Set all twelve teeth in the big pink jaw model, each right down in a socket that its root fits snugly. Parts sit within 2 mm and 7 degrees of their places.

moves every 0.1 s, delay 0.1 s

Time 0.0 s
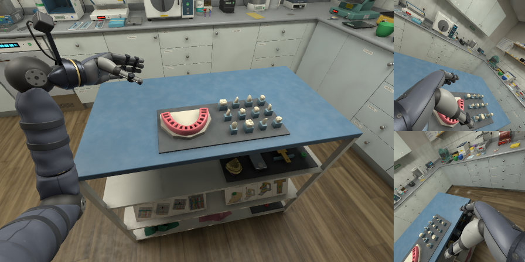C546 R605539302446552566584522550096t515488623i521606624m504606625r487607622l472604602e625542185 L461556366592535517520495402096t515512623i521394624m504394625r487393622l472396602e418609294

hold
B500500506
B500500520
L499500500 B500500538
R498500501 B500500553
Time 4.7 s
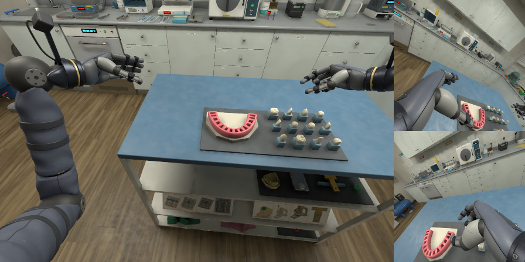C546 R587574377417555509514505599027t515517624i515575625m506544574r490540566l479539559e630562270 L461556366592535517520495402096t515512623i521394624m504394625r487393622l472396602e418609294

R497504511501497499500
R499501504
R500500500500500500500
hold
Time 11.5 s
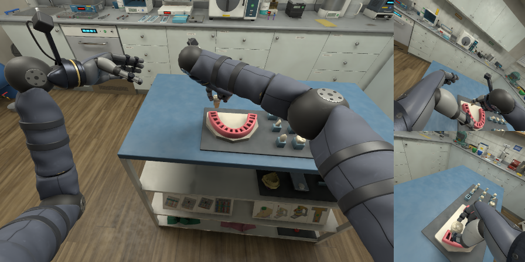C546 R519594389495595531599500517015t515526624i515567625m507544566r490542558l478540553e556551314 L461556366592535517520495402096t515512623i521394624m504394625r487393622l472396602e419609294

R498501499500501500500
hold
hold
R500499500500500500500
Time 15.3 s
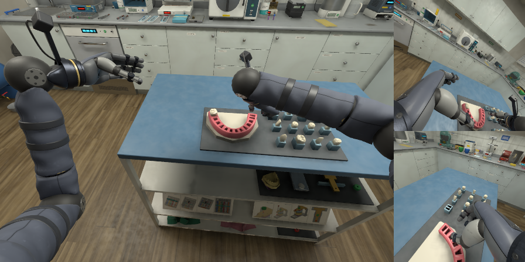C546 R559597375497589546600500505018t515524624i516571626m506543574r490540566l478539560e598556304 L461556366592535517520495402096t515512623i521394624m504394625r487393622l472396602e418609294

R553501481506503500500e542502467
R553500481506503500500e540499464
R554501481506504500500
R554500481506504500500
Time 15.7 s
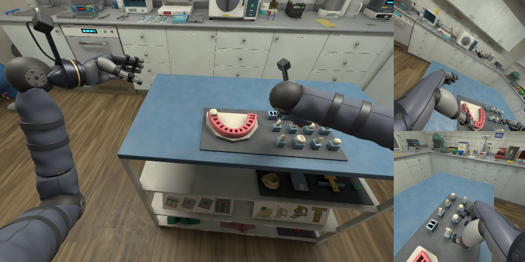C546 R582597368500584554600500500019t515523624i516571626m506543574r490540566l478539560e616556290 L461556366592535517520495402096t515512623i521394624m504394625r487393622l472396602e418609294

R553501481506504500500
R553500481506503500500e526497458
R553501481506503499500e524495456
R548501483505503499500
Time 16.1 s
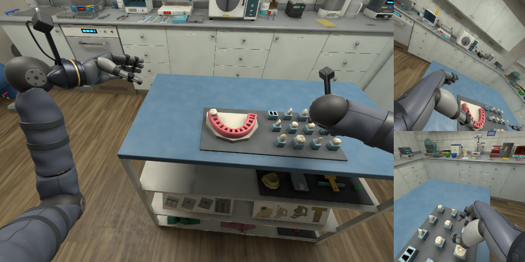C546 R608597359503578562600500495019t515523624i516571626m506543574r490540566l478539560e632555267 L461556366592535517520495402096t515512623i521394624m504394625r487393622l472396602e418609294

R540505486504503500500
R528510490503502500500
R517517494502501499500
R507520498
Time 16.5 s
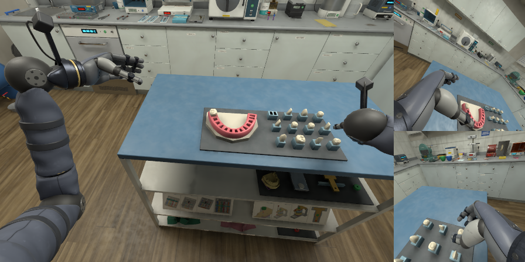C546 R623601354506575566600500491019t515523624i516571626m506543574r490540566l478539560e636556257 L461556366592535517520495402096t515512623i521394624m504394625r487393622l472396602e418609294

R502517500501501500500
R500510500
hold
hold
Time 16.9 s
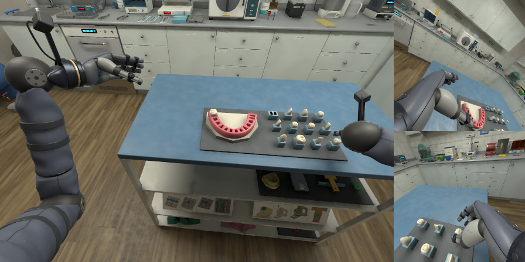C546 R624607354506574567600500490019t515523624i516571626m506543574r490540566l478539560e636558257 L461556366592535517520495402096t515512623i521394624m504394625r487393622l472396602e418609294

hold
hold
R500506500
R500513500
R500517500
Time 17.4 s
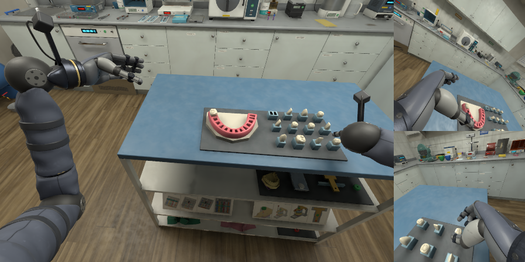C546 R624607354506574567600500490019t515523624i516571626m506543574r490540566l478539560e636558257 L461556366592535517520495402096t515512623i521394624m504394625r487393622l472396602e418609294

R499516500t500504500i499494500
R499513500t500505500
R500510500t500505500i500493499
Rt500505500i501492499
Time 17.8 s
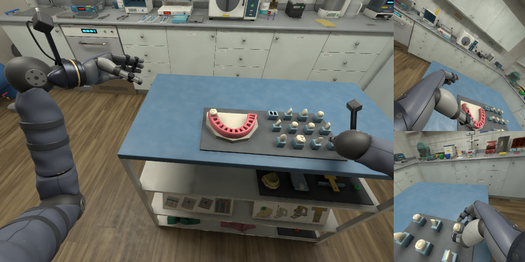C546 R624614354506574567600500490014t515526624i515567626m506543574r490540566l478539560e635560258 L461556366592535517520495402096t515512623i521394624m504394625r487393622l472396602e418609294

Rt500504500
Rt500501499i500498499
Rt500506498i500495498m500500499r500500498l500500499
Rt501510497i501490497m500500497r500500497l501500497
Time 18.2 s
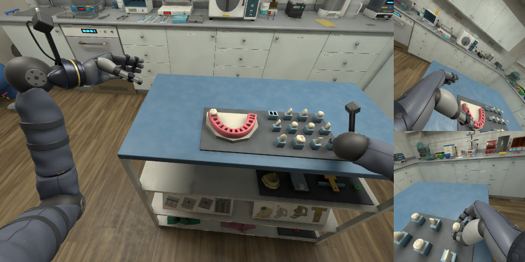C546 R624615354506574567600500490010t515528625i515563626m506543574r490540566l478539560e635561258 L461556366592535517520495402096t515512623i521394624m504394625r487393622l472396602e418609294

Rt501511497
Rt501511497i502489497m500500497r500500497l501501497
Rm500500497r500500497l501500497
Rm500500497
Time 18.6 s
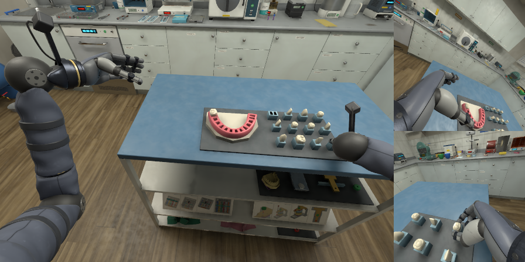C546 R624615354506574567600500490009t515530624i515562625m506544571r490540563l479539557e635561258 L461556366592535517520495402096t515512623i521394624m504394625r487393622l472396602e418609294

R500494500m500500497r500500497l500500498
R500486500e501491500
R500476500m500500497r500501497l500500498e503489496
R499468500
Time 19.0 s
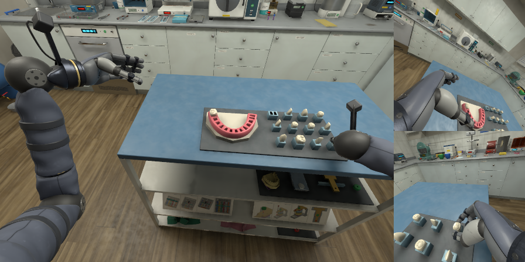C546 R624611354506574567600500491009t515530624i516562625m506544567r490540559l479540554e636558257 L461556366592535517520495402096t515512623i521394624m504394625r487393622l472396602e418609294

R494465500499499500500m500500497r500501498l500501498
R488466503
R475474507500497500500
R462482511500496500500m500501498r499501499l500501499
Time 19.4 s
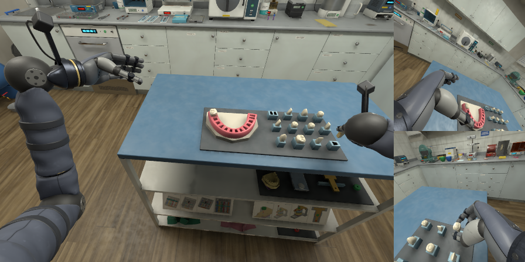C546 R621599354506574566600500491009t515530624i516562625m506544564r490541557l478540552e636556258 L461556366592535517520495402096t515512623i521394624m504394625r487393622l472396602e418609294

R453491513500495500500e488499530
R449496515500494500500e484501534
R447499515500494500500r500502499e481503536
R447501514500494500500e479502536
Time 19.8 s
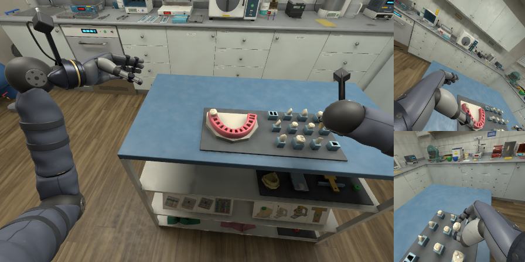C546 R603594359501574567600500499009t515530624i516562625m506545563r490542556l478541551e631556269 L461556366592535517520495402096t515512623i521394624m504394625r487393622l472396602e418609294

R447500514501494500500e477501535
R447500514501494500500
R447500514500494500500
R447500514500494500500
